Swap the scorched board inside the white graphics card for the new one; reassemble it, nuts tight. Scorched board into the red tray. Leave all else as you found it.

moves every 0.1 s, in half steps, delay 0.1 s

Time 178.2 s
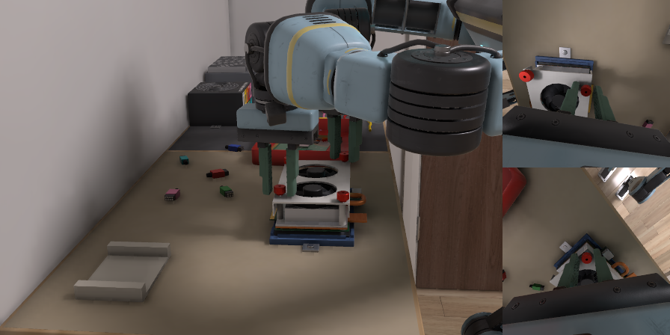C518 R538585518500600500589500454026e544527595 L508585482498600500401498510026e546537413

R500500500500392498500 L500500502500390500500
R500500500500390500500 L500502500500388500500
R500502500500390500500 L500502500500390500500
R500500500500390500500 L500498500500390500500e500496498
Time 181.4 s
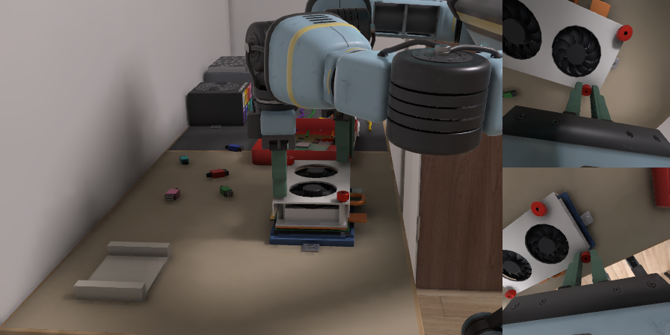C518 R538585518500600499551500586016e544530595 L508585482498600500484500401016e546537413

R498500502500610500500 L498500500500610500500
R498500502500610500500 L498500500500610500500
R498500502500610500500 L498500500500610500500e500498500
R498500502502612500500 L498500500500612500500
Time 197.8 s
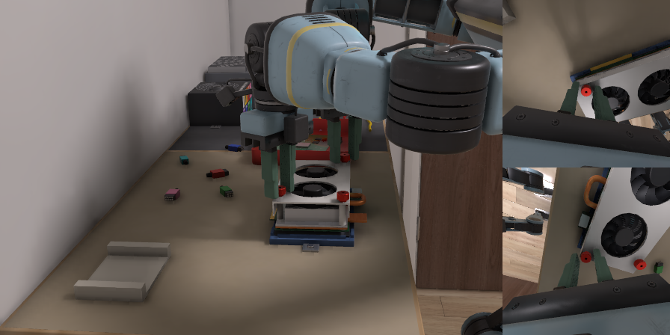C518 R538586518500600500409500458026e545520595 L508586482498600500568501573026e546537413

R500500500500492500500 L500500500500492500500
R500500500500454500500 L500500500500454500500
R500500500500412500500 L500500500500412500500
R500500500500392500500 L500500500500394500500e500498500
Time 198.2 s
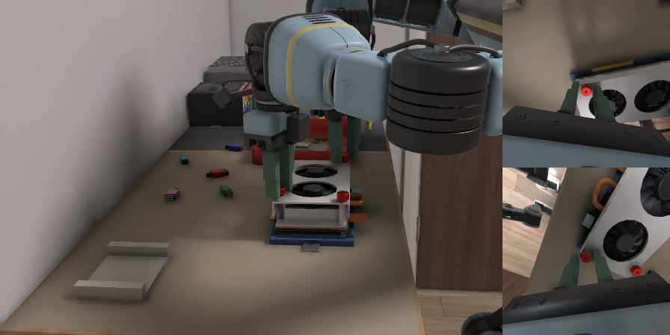C518 R538586518500600500429500430026e545521595 L508586482498600500540501592026e546537413

R500500500500390500500 L500500500500390500500
R500500500500392500500 L500500500500390500500
R500500500500390500500 L500502500500390500500e500498500
R500500500502390500500 L498500500500390500500
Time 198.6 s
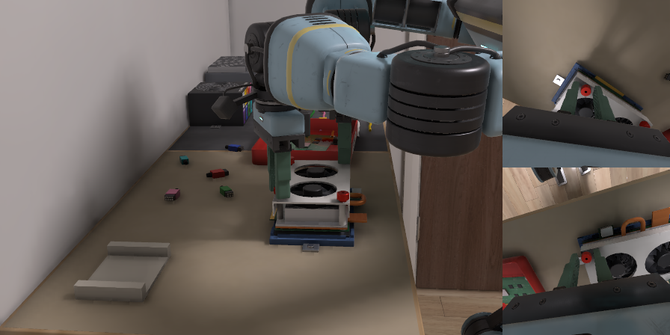C518 R538586518500600499504499400026e545524595 L508586482498600500459500591026e546537413

R500500500502390500500 L500500500500390500500
R500500500500390498500 L500500500500390500500e500500500
R500500502500390498500 L500500500500390500500
R500500500500390500500e500502500 L500500500500390500500
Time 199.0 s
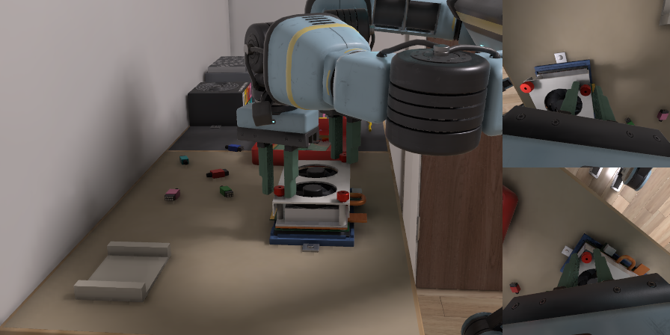C518 R538586518501600500577499436026e544527595 L508586482498600500405498530026e546537413

R500500500500390500500 L500500500500390500500
R500500500500390500500 L500500500500390500500
R500502500500390500500 L500502500500390500500e501500496
R500500500500390500500 L500500500500390500500
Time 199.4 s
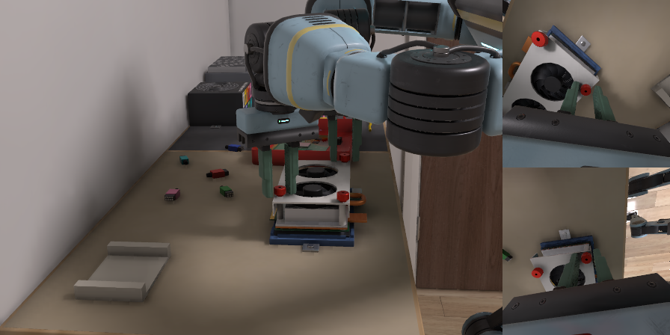C518 R538586518500600500599500515026e544529595 L508586482498600500414498449026e546537413

R500500500500390500500e500502498 L500498500500390500500
R500498500500390500500 L500498500500390500500
R500500500500390500500 L500502500500390500500
R500502500500390498500 L500502500500390500500e501498496
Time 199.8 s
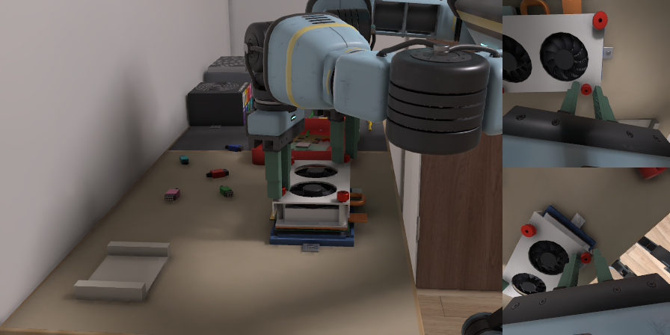C518 R538586518500600500555500583026e544530596 L508586482499600499480499402026e546537414

R500500500502390500500 L500500500500390500500
R500500500502390500500e499500496 L500498500500390500500
R500498498500390500500 L500498500500390502500
R500500500500390500500 L500502500500390502500
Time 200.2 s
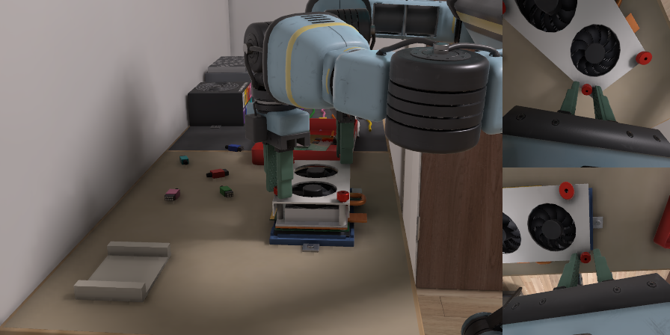C518 R538585518500600500486500599026e544531595 L508585482498600499550500414026e546536414

R500502502500390500500 L500502500500390500500
R500500500500390500500 L500500500500390500500e498498502
R500500500502398500500 L500500500500398500500
R500500500502436500500 L500500500500436500500
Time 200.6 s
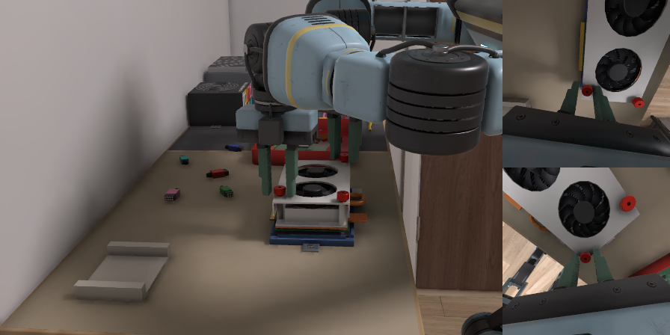C518 R538586518500600500413500549026e544533595 L508586482499600499599501487026e546537414

R500500500500478500500
R500500500 L500500500500496500500
R500500500500500500483 L500500500500500500483
hold
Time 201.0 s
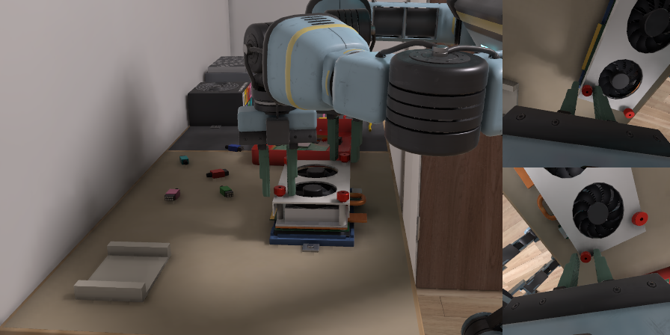C518 R538586518500600500408500540025e544533595 L508586482499600499600501498018e546537414

hold
L498500500
R498500500500508500500 L498500500500508502500
R498500500500546500500e500494500 L498500500500546502500
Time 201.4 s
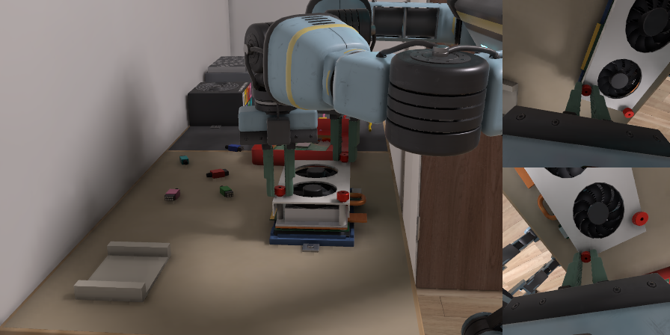C518 R538586518500600500409500542016e544533595 L508586482499600499600501495016e546537414

R498500500500588500500 L498500500500588500500
R498500500500608500500 L498500500500606500500e500496500
R498500500500612500500 L498500500500610500500
R498500500500610500500e501492504 L498500500500610500500
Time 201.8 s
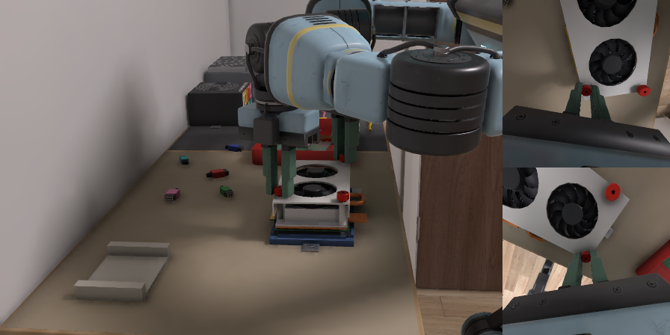C518 R538586518500600500461500592016e544532595 L508586482498600499570501429016e546537413

R498500500500610502500 L498500500500610500500e500498500
R498500500500612502500 L498500500500610500500
R498500502500612500500 L498500500500610498500
R498500502500612500500 L498500500500610498500e500496500
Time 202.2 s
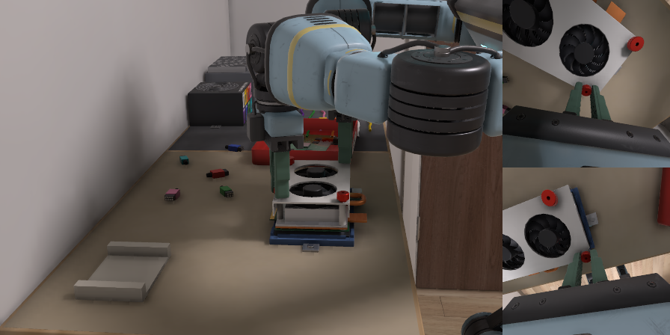C518 R538586518500600500532500595016e544531595 L508586482498600500505500400016e546537413

R498500502500610502500 L498500500500610500500
R498500502500610502500 L498500500500610500500
R499500504500610500500e502488502 L498500500500610500500e500498500
R499500504500610500500 L498500500500610500500
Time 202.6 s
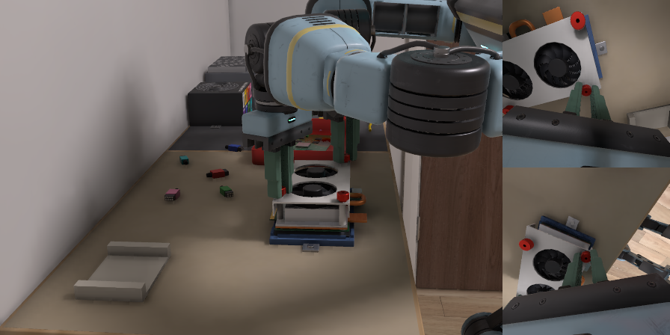C518 R538586517500600500595500530016e544529595 L508586482499600500422499437016e546537413

R499500504500610500500 L498500500500610500500
R499500504502610500500 L498500500500608500500e500498500
R501500504502612500500 L498500500500610500500
R501500504502612500500e502484498 L498500500500610500500
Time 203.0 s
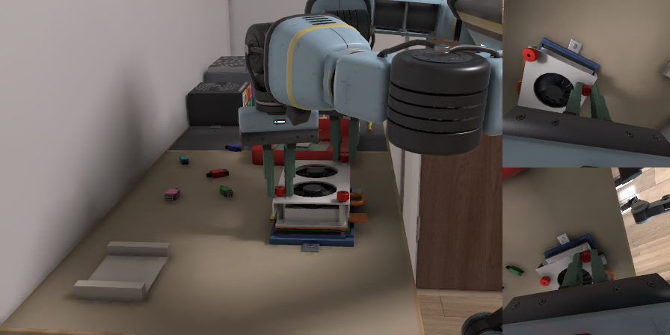C518 R538586518500600499591499458016e544528595 L508586482499600500400499505016e546537413

R501500504500610500500 L498500500500610500500
R501500504500610500500 L498500500500612500500
R500500502502612500500 L498500502500612500500e498498502
R500500502502612500500 L498500502500612500500
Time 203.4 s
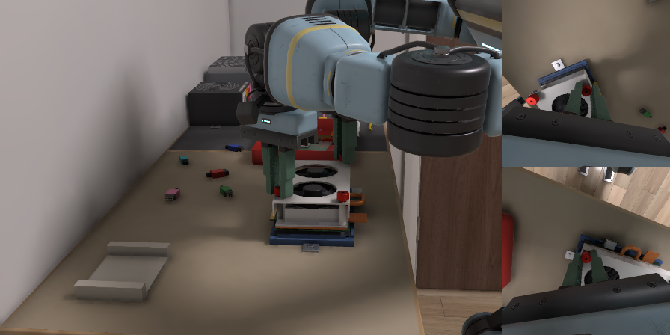C518 R538586518500600500520499402016e544526595 L508586482499600500445500583016e546537413

R500500502500612500500e502486500 L498500502500612500500
R498500502500612500500 L500500502500610500500
R498500502500612500500 L500500502500612500500e501496496
R500500502500612500500e502486500 L500500500500612500500
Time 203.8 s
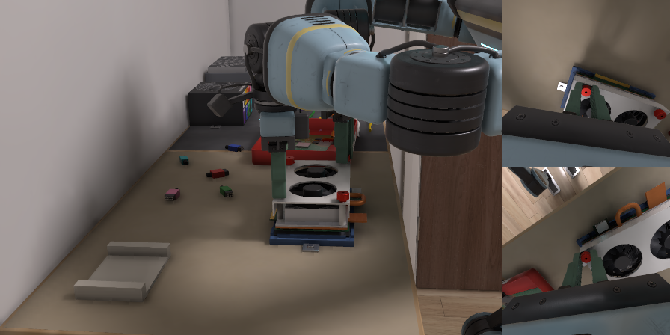C518 R538586518500600499450500414016e545524595 L508586482499600499514501599016e546537414

R500500502500606500500 L500500500500606500500
R500496500500564500500 L500496500500566500500
R502494500500522500500 L502494500
hold
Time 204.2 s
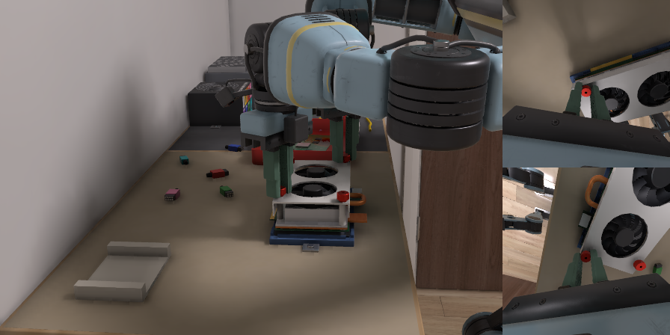C518 R538586518500600499410500457016e545521595 L508586482499600500568501573016e546536414

R500494500500502500500
hold
hold
R500494500500502500517 L500494500500500500517
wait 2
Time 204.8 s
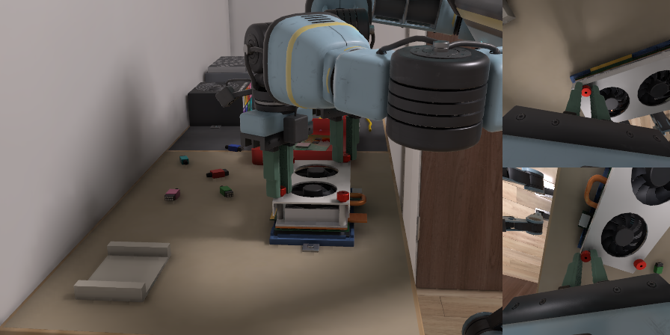C518 R538585518500600500409500458030e545521595 L508585482498600500568501573023e546536413

R500502500500500500500
R500496500 L500496500
R500482500 L500482500
R503466504 L499464496
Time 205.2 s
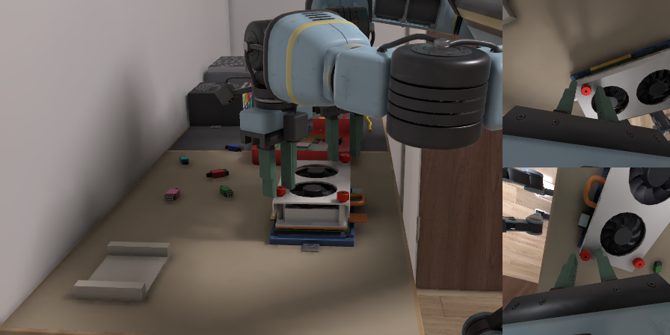C518 R538584518500600500409500458033e545520595 L508584482499600500568501573033e546535414

R503450508 L499450492
R503440522500500500540 L497440478500500500540
R506434540500500500540 L494432460500500500540
R507438551500500500540 L494438448500500500540
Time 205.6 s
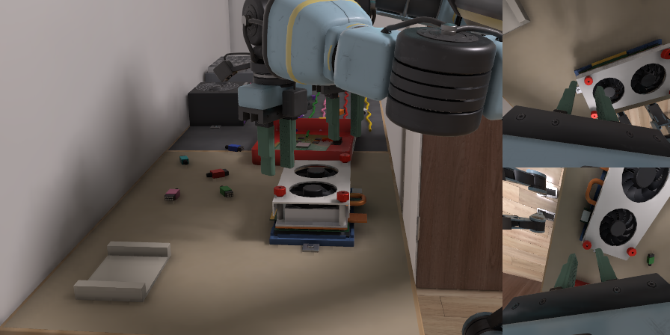C518 R538574520500600499409500458037e547516598 L508574480498600500568501573037e547531413

R508448555 L494448444e520472469
R507460551 L493460449
R506470542 L494470456
R504482526 L496482472
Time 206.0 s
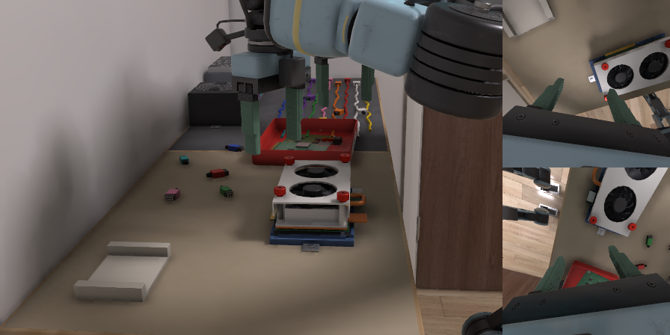C518 R540563532500600499409500458077e552511609 L506562468498600499568502573077e551525406

R502492512 L498492488
R500498502
hold
hold
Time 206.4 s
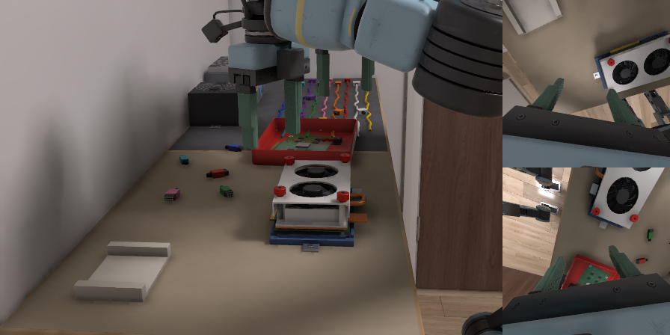C518 R540560535500600499409500458077e554510612 L505560465498600499568502573077e552525405

hold
hold
hold
hold
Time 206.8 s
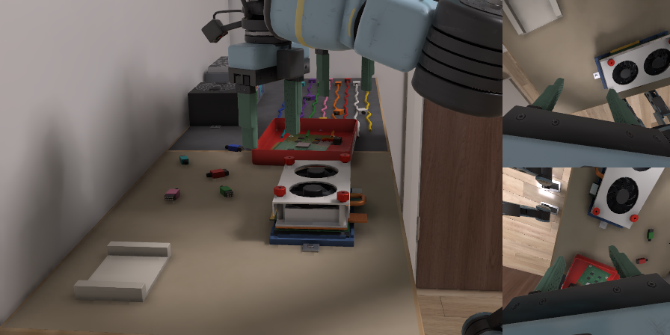C518 R540560535500600500409500458077e554510612 L505560465498600499568502573077e552525405

hold
hold
hold
hold
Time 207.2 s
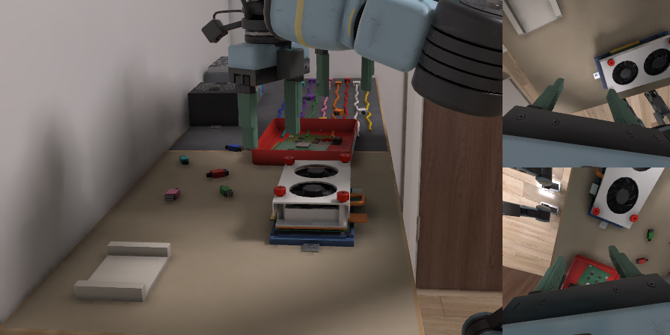C518 R540560535500600500409500458077e554510612 L505560465498600499568502573077e552525405

done
